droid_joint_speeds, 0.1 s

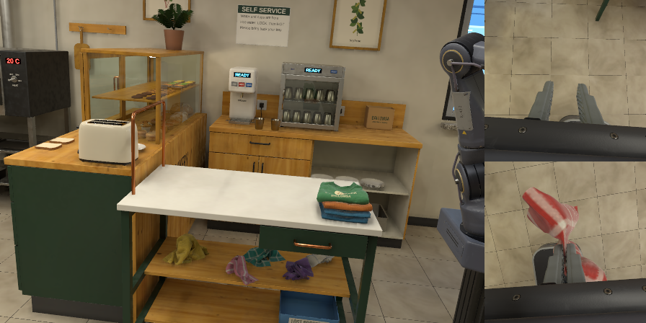R joints 3 7 37 103 -31 72 42, 404 -124 1202, 26 -1 -97, -2 -100 0, 4. L joints 7 -3 14 128 -41 30 32, 415 225 1110, 52 -1 -85, -2 -100 0, 30. Torso joints 591. Base. Camera 1271 -684 1452, -95 -14 -27, -16 98 6

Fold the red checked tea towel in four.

[0.00, 0.00, 0.00, 0.00, 0.00, 0.00, 0.00, 0.95, 0.00, 0.00, 0.00, 0.00, 0.00, 0.00, 0.00, 0.72, 0.000, 0.086, 0.006, 0.00]
